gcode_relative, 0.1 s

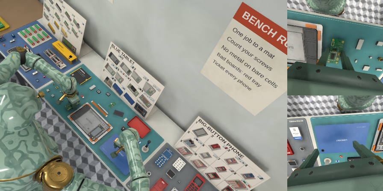R 405 -290 85, 0 0 -100, -17 99 0, 110. L 405 156 21, 0 0 -100, 8 100 0, 37. Base. Camera 57 -499 1282, 48 27 -84, 68 -72 15

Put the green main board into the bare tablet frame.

T2 G91 G1 X-0.9 Y-7.4 Z10.0 A0.0 B0.0 C0.0 S31.7
